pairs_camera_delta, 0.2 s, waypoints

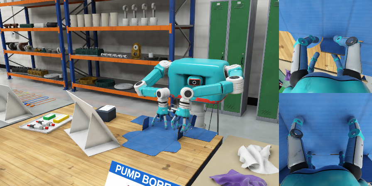R 158 208 1652, 2 96 26, -99 7 -15, 126, tips 0 -73 123, 73 0 123, 0 74 123, -73 0 123. L 235 210 1437, -18 98 9, -18 -12 98, 57, tips 0 36 123, 31 0 123, 0 -35 123, -34 0 123. Base. Camera 1454, -2 -96 -26

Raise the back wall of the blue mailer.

R: position x=+1 y=+9 z=+3 rotation rx=-0.1 ry=+0.1 rz=-0.4 thumb thumb_x=+0 thumb_y=+0 thumb_z=+0 index index_x=+1 index_y=+0 index_z=+0 middle middle_x=+0 middle_y=-3 middle_z=+1 ring ring_x=+1 ring_y=+0 ring_z=+0 | L: position x=-1 y=+3 z=+0 rotation rx=+0.1 ry=-0.1 rz=+0.0 grip=-9 thumb thumb_x=+0 thumb_y=-5 thumb_z=+0 index index_x=-5 index_y=+0 index_z=+0 middle middle_x=+0 middle_y=+5 middle_z=+0 ring ring_x=+5 ring_y=+0 ring_z=+0 | base forward=+0 left=+0 turn_left=+0.0
